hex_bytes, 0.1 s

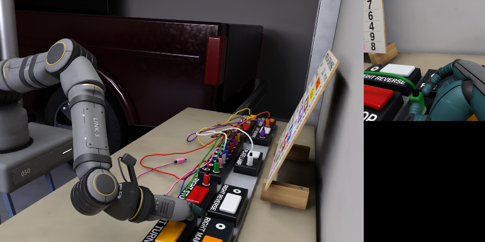R 29 381 594, 30 60 74, 94 -4 -35, 10, tips 18 22 91, 16 53 93, 6 38 53. Base. Camera 432, 2 29 96, 100 -6 0

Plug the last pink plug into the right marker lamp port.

7DB80771A800800800D757FC8147F3800800800800800800800800800
